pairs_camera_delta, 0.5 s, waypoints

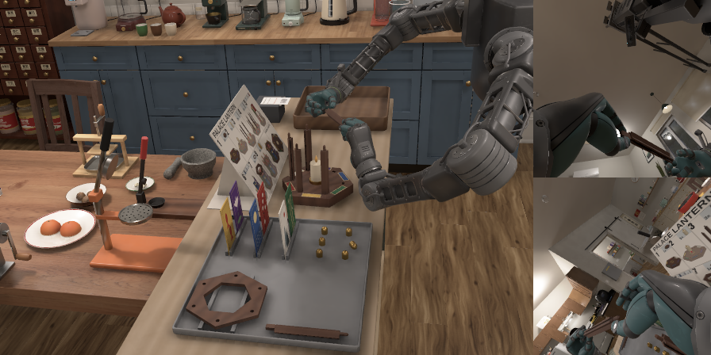R 174 -210 1764, 18 40 -90, -98 17 -12, 28, tips 15 26 125, 23 68 125, 6 68 125, -10 41 66. L 209 -134 1575, -40 -42 82, 7 87 48, 0, tips 15 -37 124, 16 -59 126, 7 -45 63, -10 -43 56. Base. Camera 988, -7 -87 -48

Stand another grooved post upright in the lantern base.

R: position x=+5 y=+23 z=-39 rotation rx=-4.5 ry=-0.3 rz=-2.5 grip=-1 thumb thumb_x=+0 thumb_y=-1 thumb_z=+0 index index_x=+0 index_y=-1 index_z=+0 middle middle_x=+1 middle_y=+0 middle_z=+0 ring ring_x=+0 ring_y=+0 ring_z=-1 | L: position x=+0 y=+0 z=-1 rotation rx=-0.1 ry=-0.1 rz=+0.0 grip=+1 thumb thumb_x=+2 thumb_y=-13 thumb_z=-5 index index_x=+3 index_y=+15 index_z=-5 middle middle_x=+0 middle_y=+1 middle_z=+0 ring ring_x=+0 ring_y=+0 ring_z=+0 | base forward=+0 left=+0 turn_left=+0.0
